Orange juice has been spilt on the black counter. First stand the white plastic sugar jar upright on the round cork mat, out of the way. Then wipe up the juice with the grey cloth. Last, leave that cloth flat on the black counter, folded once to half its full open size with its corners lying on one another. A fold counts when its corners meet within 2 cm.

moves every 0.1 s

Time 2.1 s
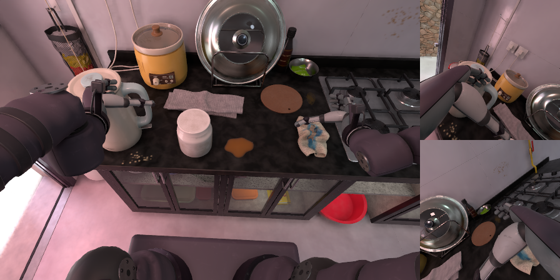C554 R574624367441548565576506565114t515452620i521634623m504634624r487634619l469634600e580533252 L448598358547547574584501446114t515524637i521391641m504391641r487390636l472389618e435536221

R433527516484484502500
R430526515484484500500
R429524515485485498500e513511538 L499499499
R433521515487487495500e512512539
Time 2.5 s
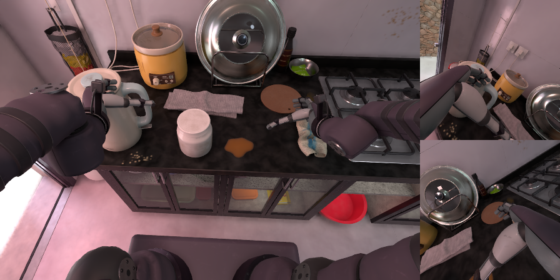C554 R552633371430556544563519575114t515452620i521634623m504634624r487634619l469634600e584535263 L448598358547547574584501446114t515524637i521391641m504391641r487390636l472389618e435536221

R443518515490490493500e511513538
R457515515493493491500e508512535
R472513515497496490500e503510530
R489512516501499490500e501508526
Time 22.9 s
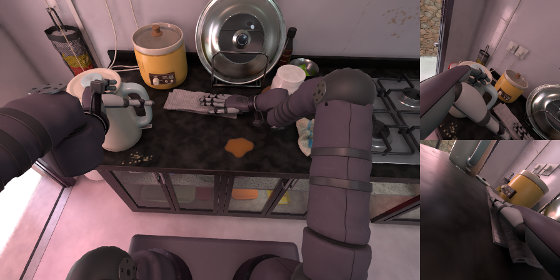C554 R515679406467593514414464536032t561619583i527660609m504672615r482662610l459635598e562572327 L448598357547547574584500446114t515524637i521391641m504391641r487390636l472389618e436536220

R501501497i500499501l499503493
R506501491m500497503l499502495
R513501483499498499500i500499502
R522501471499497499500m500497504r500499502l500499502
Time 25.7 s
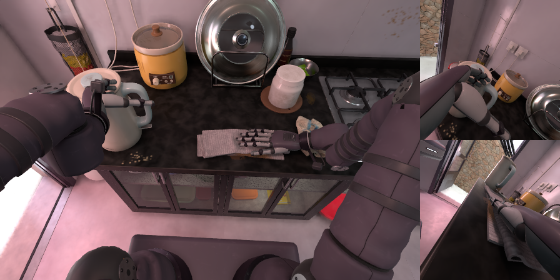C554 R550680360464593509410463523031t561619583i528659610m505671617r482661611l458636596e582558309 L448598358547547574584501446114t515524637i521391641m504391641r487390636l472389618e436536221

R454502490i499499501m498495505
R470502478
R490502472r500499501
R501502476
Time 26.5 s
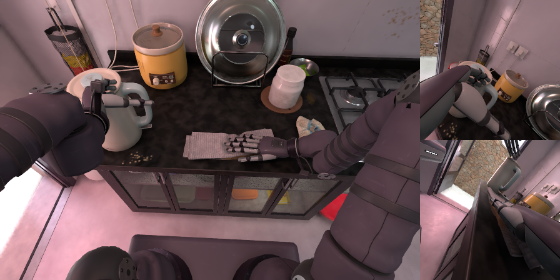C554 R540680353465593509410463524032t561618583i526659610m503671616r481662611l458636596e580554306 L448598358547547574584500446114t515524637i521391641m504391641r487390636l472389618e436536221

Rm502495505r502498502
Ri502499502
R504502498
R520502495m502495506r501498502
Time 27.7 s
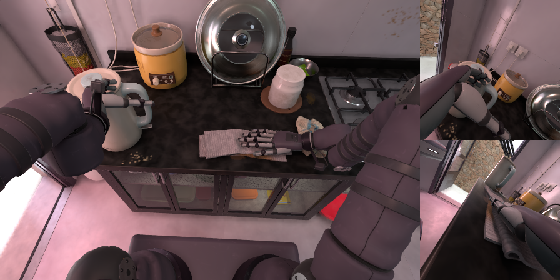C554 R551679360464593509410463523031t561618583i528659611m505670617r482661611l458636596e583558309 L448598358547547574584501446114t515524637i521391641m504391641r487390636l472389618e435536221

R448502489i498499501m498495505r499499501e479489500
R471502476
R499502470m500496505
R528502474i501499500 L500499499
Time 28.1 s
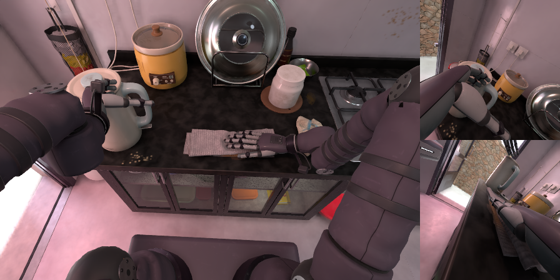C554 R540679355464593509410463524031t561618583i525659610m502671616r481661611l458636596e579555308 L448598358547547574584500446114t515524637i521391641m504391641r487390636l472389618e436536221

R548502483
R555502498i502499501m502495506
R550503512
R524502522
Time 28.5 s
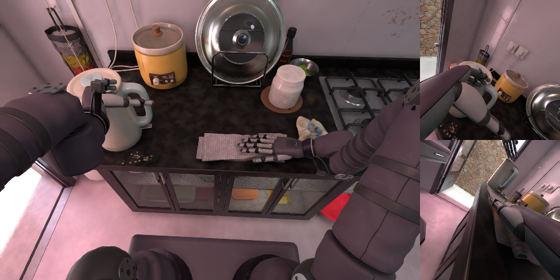C554 R553679353465593510410464523032t561618583i527659609m505671616r482661611l458636596e584556306 L448598358547547574584500446114t515524637i521391641m504391641r487390636l472389618e436536221

R496502528i500499502
R472502530499501498500m499494506
R459502532
R457502535499502497500i499498502m498495505
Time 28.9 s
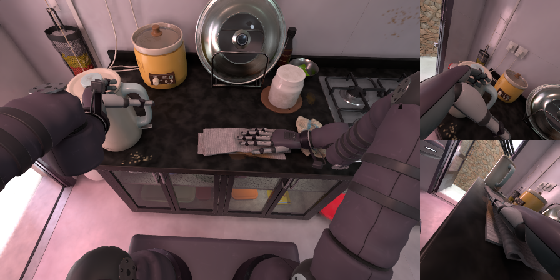C554 R551680362464593509410463523032t561618583i528660610m505670616r482661611l458636596e582559310 L448598358547547574584501446114t515524637i521391641m504391641r487390636l472389618e436536221

R459502539499503497500m498495505
R462502542i498499501
R464502544499503497500
R464502544499503497500
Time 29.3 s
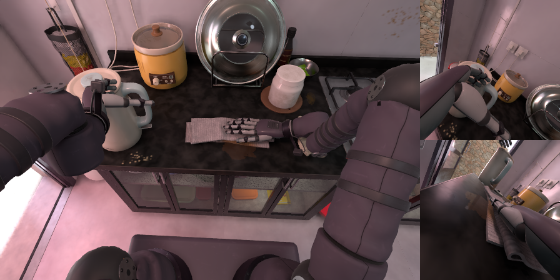C554 R539680375464593510411463525031t561618583i527659610m505670616r482661611l458636596e576561315 L448598358547547574584501446114t515524637i521391641m504391641r487390636l472389618e436536221

R465501544499503497500
R470502538499503497500m498495505
R476502530
R484502519
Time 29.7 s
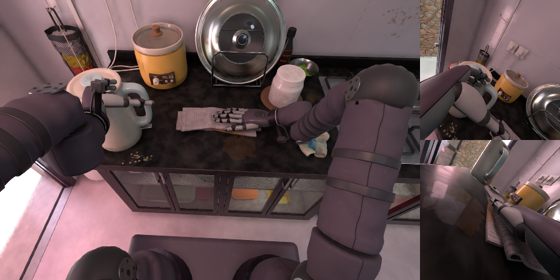C554 R530680387465593511411463527031t561618583i527659610m504670616r482661611l458636596e571565320 L448598358547547574584500446114t515524637i521391641m504391641r487390636l472389618e436536221

hold
Rm498496505
hold
hold
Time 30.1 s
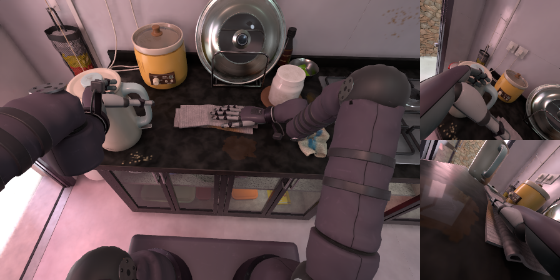C554 R528679390465593511411463528032t561618583i527659610m504671616r482661611l458636596e569566321 L448598358547547574584500446114t515524637i521391641m504391641r487390636l472389618e436536221

hold
R500493499
R500482499i500499501
R502466500498503498500m499496505
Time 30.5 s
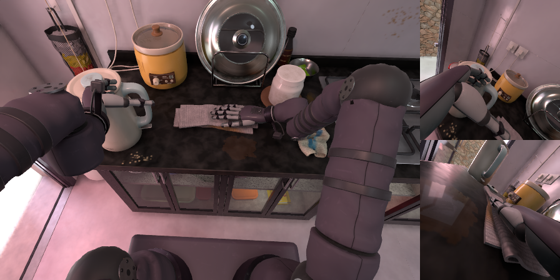C554 R528678390466593511411464528030t561618583i526659611m503669618r482660612l458636596e569565321 L448598358547547574584500446114t515524637i521391641m504391641r487390636l472389618e436536221

R504453500497506499500i500501500m500498503r500501500
R509444501496511501500m501502498r500501499
R512441502495514502500i500500499m501503496
R514440502494517503500i501501499m501503496
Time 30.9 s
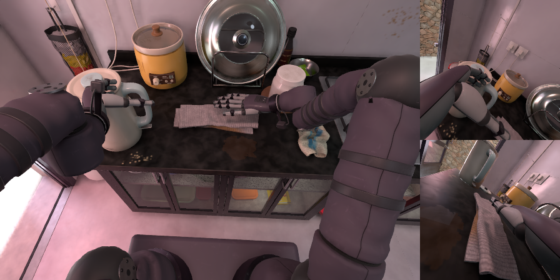C554 R529665390467594511413465535030t561618583i527660610m504668620r481661612l458636596e570555312 L448598358547547574584500446114t515524637i521391641m504391641r487390636l472389618e436536220

R515442502493517503500i500500499
R513449502494515503500
R510460501495512502500
R506474501
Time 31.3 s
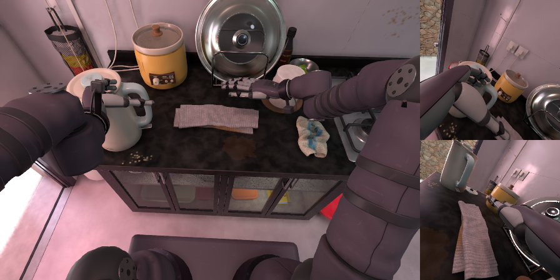C554 R534646391465593510423466553031t561618583i527659610m504670617r481661611l458636596e571547302 L448598358547547574584500446114t515524637i521391641m504391641r487390636l472389618e436536221

R504486500499504501500
hold
hold
hold
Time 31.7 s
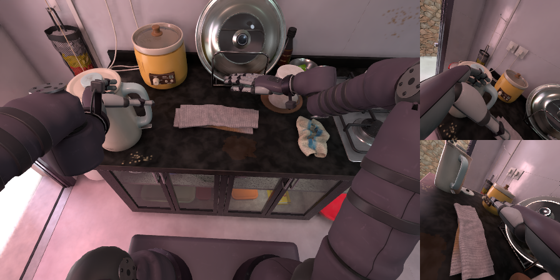C554 R535643391465593510425466556031t561618583i527659610m504670617r481661611l458636596e571546300 L448598358547547574584500446114t515524637i521391641m504391641r487390636l472389618e436536221

hold
Rt504498501i499498503m500499501
Rt523477513i496487512m499473520r501489510l501498502
Rt527441535i492470523m499414526r503441528l503472519
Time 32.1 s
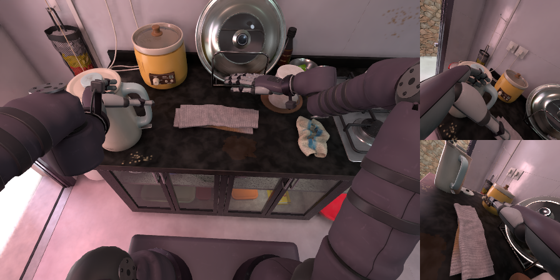C554 R535643391465593510425465556031t569613586i525655615m504663624r482658614l458635597e571546300 L448598358547547574584500446114t515524637i521391641m504391641r487390636l472389618e436536221

Rt499407550i490459524m501378485r507388504l511421516
Rt446391543i493466517m503406446r508393453l517404477
Rt431417519m502458441r506440436l514434446
Rt456458502l507480456
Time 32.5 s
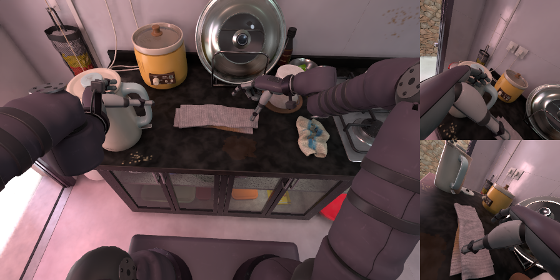C554 R535643391465593510425465556066t536493642i515611640m506537589r491533585l476533582e571546300 L448598358547547574584500446114t515524637i521391641m504391641r487390636l472389618e436536221

Rt486482495m501498491l502499482
Rt492493498r500501494l501500495
hold
Lm500503500
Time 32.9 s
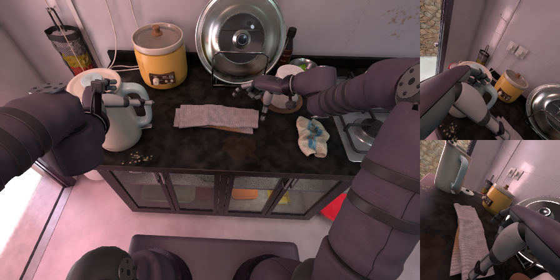C554 R535643391465593510425465556082t516475637i515610641m507535580r491532571l478532563e571546300 L448598358547547574584500446114t515524637i521391641m504391641r487390636l472389618e436536221

Li498500500m500526497r500515501l500504502
Li496500500m500556479r500546491l499534508
Li495500500m502563454r503572459l501570491
Li496500500m503542451r504557443l505572455
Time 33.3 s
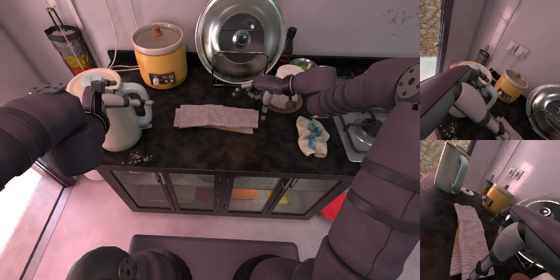C554 R535643391465593510425465556082t515475637i515610641m507535580r491532570l478532563e571546300 L448598358547547574584500446090t515525637i517391641m504449616r488443622l470431625e436536221

Lr503526454l507539442
Ll503506462
Lm500501492r500501492l502498487
Rt500506502i500497500 Lt500498501i500503500m500500494r500499493l501498494
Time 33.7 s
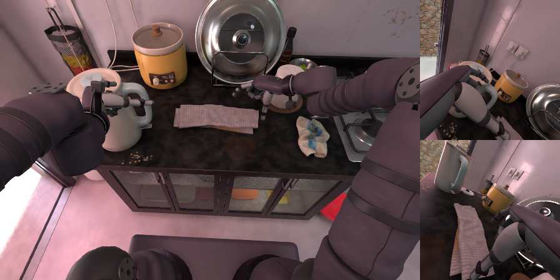C554 R535643391465593510425465556082t515475637i515610641m507535580r491532570l478532563e571546300 L448598358547547574584500446082t515525637i515391641m506465584r491469575l477469567e436536221

R500499499499502500500t500515503i500488500 L501497501500501501500t500489502i500512500
R501499500498505501500t500515502 L504494505500502503500i500512500l500499497
R502499501496510502500t500511501i500489500 L508489512499505507500t500487501i500512500
R504499502495515503500i500489500 L513485519497508511500t500486500i500512500
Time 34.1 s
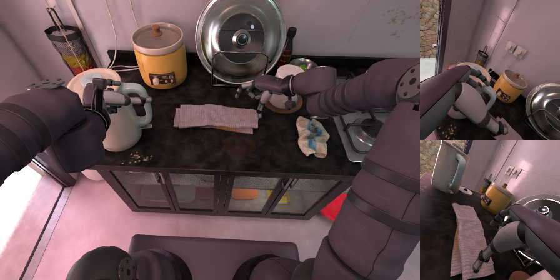C554 R535643392465593510428466560061t515490640i515597641m507535580r491532570l478532563e571545299 L449597359547549573583503445063t515512640i515404641m506465580r491468570l478468563e436536222

R505499503494518503500t500502500i500489500 L516484526496511515500t500487500i500512500
R506499504493521503500i500489499 L519486530496513517500t500489500i500512500
R505500504492521503500t500504498i500488500 L521491532496514519500t500488500i500512500
R506500504492522503500t500509499i500488500 L522496533496515520500t500489500i500512500
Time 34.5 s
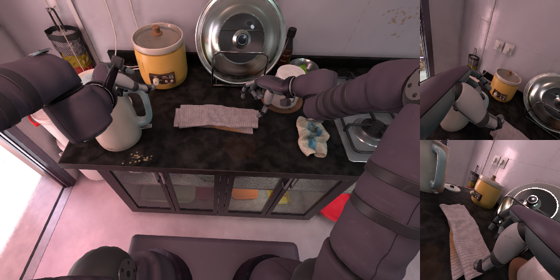C554 R537643393463592511443469576049t515494640i515581640m507535580r491532570l478532563e571543297 L455593368546560565574513434038t515496640i515420641m506465580r491468570l478468563e430534231

R506500504493521503500t500511500i500488500 L523500533496515521500t500492500i500512500
R505500504493521504500t500511500i500495500 L523503533496515521500i500505500
R505500503493521504500t500509500i500495500 L523504533496515521500t500497500i500504500
R505500503493521503500t500508500i500496500 L523505533496515520500i500501500
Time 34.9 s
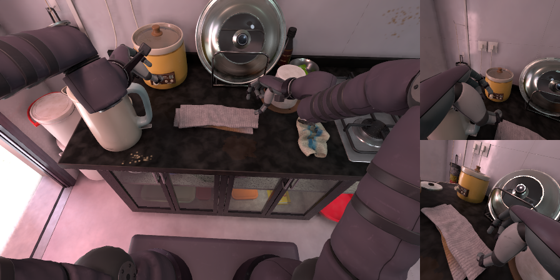C554 R536646396462592512461473588032t515507640i515571641m507535580r491532570l478532563e568544295 L459597378542572556560524424025t515488640i515430641m506465580r491468570l478468563e423534248

R505500503493521503500t500507500e489494495 L523505533496515520500t500494499i501514496m500500498r500500498l500500498
R506500503492521503500t500497500i500497500e487495496 L523506533496515520500t500497500i500501500m500500499r501500500l499500500
R506501503492520503500t500508499i501486496m500500497r500500498l500500498 L521512532495514520500t501489499i501509498m500500499r500500499l500500499
R505502503493520503500t500502500i500501500m500500499r501500500l500500499 L518521529494514518500t500501500i500494502m500500501r500500501l500500501
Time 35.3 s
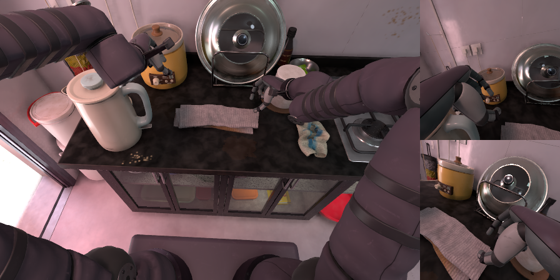C554 R538646397461591513486480597021t515512640i515563640m507535580r491532570l478532562e564542294 L466600389532584544538531413015t516481639i516438639m506465579r492468569l478468562e421534263

R505504503493520503500i500505501l500500501 L514533525493512516500
R504506503493520503500t499500500r500500501l500500501 L510543522493511514500i499493501
R505506503493519503500t500501500m500500501 L507551520492510513500
R505506503493519503500 L506556518492510512500
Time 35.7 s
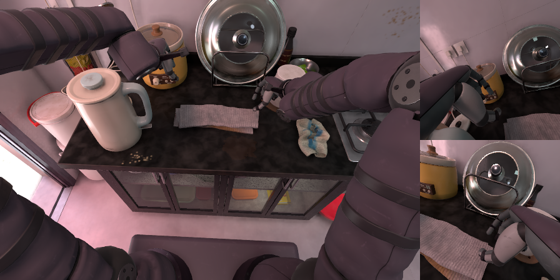C554 R540648398461591514508488599020t515516640i515568641m507535579r491532570l478532563e558541294 L470612396522592534522529407020t515484639i515433640m506465580r491468570l478468563e421537279

R505507503493519503500 L505559518491510512500
R505507503493519503500 L505560517491510512500
R505508503494519502500 L504559517491509511500
R505508504494518502500 L504557516492508511500
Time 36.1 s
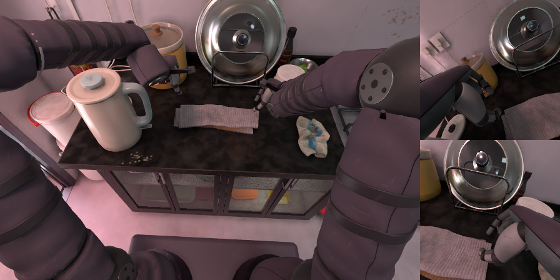C554 R541650399460590515526495597020t515516640i515568641m507535580r491532570l478532563e550542296 L471629401514596524509522403020t515484639i515432640m506465580r491468570l478468563e422543294

R504510503494518502500 L503553515492507509500
R504512503494517503500 L502548514493505507500
R504514503494516503500 L500543512494503504500
R504515502495514502500 L499538510495501502500
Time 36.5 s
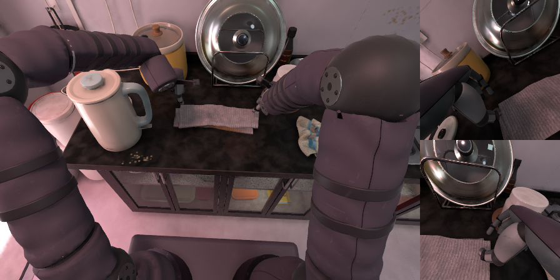C554 R543654401461590517546503589020t515516640i515568641m507535580r491532570l478532563e541543299 L471648406506599513500513401020t515484639i515432640m506465580r491468570l478468563e424550307

R503513502496512502500 L498530507496500501500
R503510501497509501500 L499522505497499500500
R501506501498506501500 L499513503
L500507501
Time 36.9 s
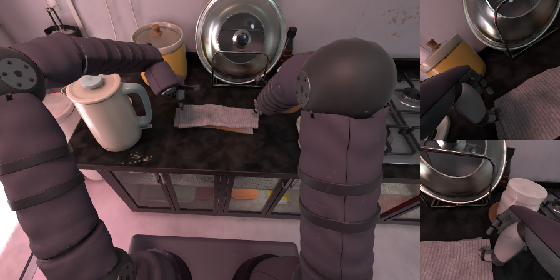C554 R544658401461590518555507583020t515516640i515568641m507535580r491532570l478532563e535546301 L471656408505599509500509400020t515484639i515432640m506465580r491468570l478468563e424554313

hold
R501500499
hold
hold
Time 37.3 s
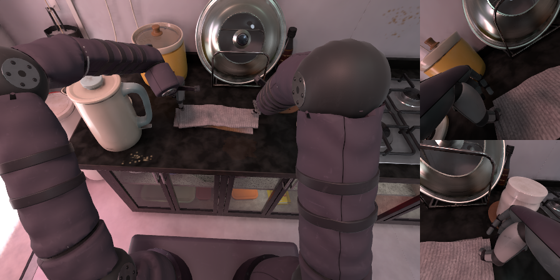C554 R544658402461590518556508583020t515516640i515568641m507535580r491532570l478532563e535546302 L471657408505599509501509400020t515484639i515432640m506465580r491468570l478468563e424555313

hold
hold
L500498499
L500498498
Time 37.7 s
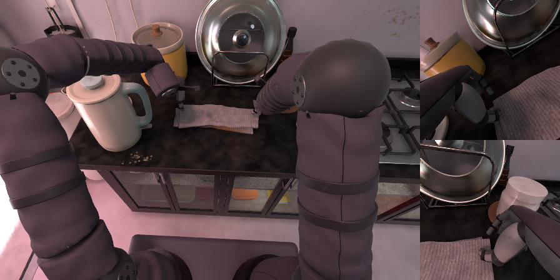C554 R544658402461590518556508583020t515516640i515568641m507535580r491532570l478532563e535546302 L471657408505599509501509400020t515484639i515432640m506465580r491468570l478468563e424555313

hold
hold
hold
R500501499 L501501500
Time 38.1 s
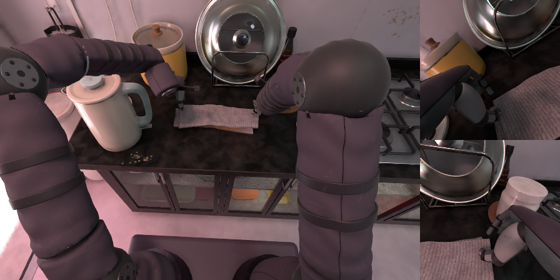C554 R544658402461590518556508583020t515516640i515568641m507535580r491532570l478532563e535546302 L471657408505599509501509400020t515484639i515432640m506465580r491468570l478468563e424554313

R501504499 L501503500
R501508498 L501507501499501500500
R502511498 L501510501
R502512498 L501513502
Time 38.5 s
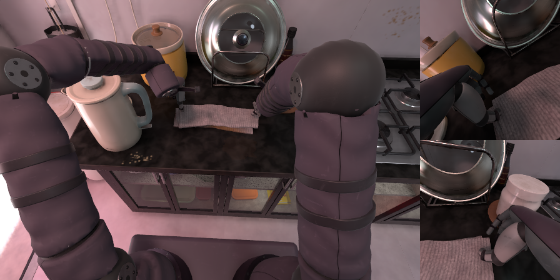C554 R544660401461590518556508583020t515516640i515568641m507535580r491532570l478532563e534547303 L471659408505600509500509400020t515484639i515432640m506465580r491468570l478468563e424556314

R502513498 L502514502
R502511498 L502512502
R501509498 L502509501
hold
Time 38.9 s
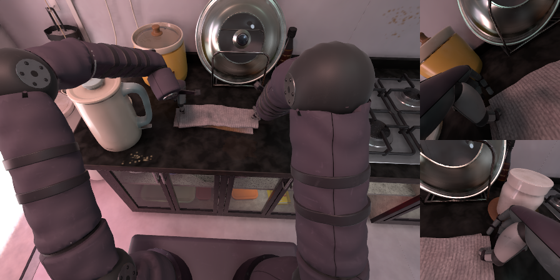C554 R544664401461590518556508583020t515516640i515568641m507535580r491532570l478532563e534549305 L471663409505600508500508400020t515484639i515432640m506465580r491468570l478468563e425557317

R500503499
Rt499500500
hold
Lt500499501
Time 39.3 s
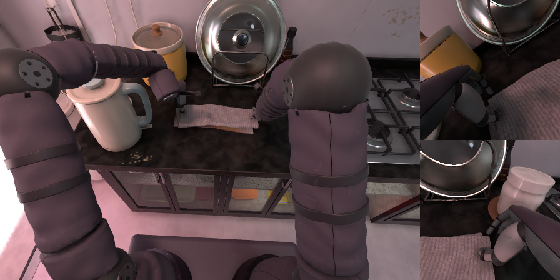C554 R544665401461590518556508583020t516516640i515568641m507535580r491532570l478532563e533549306 L471663409505600508500508400020t515484639i515432640m506465580r491468570l478468563e426558317

hold
Rt499505500i500495500 Lt500495500i500504500
Lt500494500
Rt499505500i500495500 Li500504501
